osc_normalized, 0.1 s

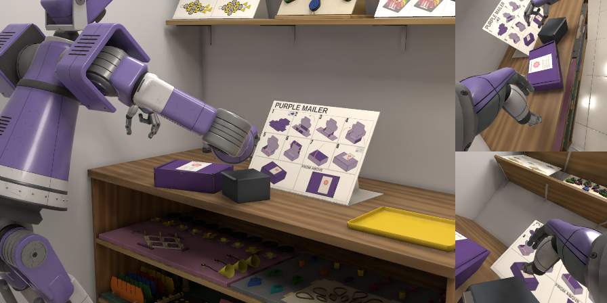R 617 -154 136, 69 27 -67, 63 24 74, 40, tips 15 19 124, 24 74 125, 7 74 125, -10 40 66. L 485 208 169, -5 17 -98, -70 70 15, 55, tips 15 -12 125, 24 -82 125, 6 -82 125, -10 -40 66. Base. Camera -907 -1416 524, 73 65 -19, 66 -75 0

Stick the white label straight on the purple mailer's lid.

done
